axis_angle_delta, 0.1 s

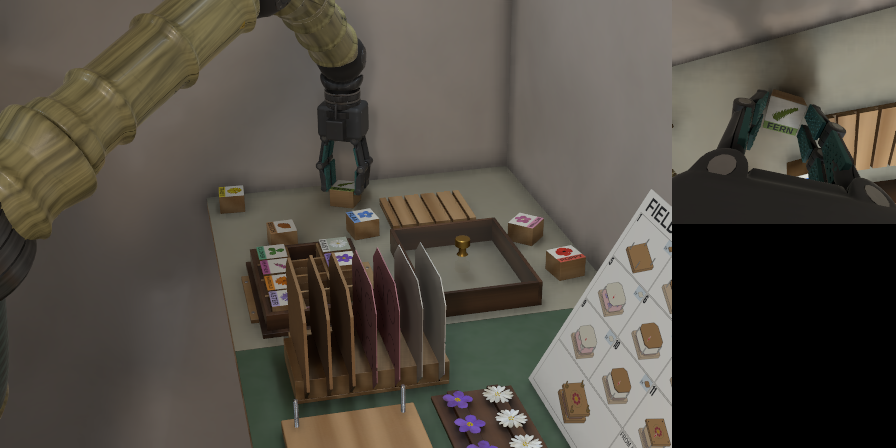R 921 22 46, -1 0 -100, 41 -91 0, 51. Base. Camera -394 -1237 832, 64 63 -43, 69 -73 -4

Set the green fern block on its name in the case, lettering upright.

position: -0.1 0.0 0.0; rotation: -0.37 -0.93 -0.01 0.1
base: 0.0 0.0 0.0
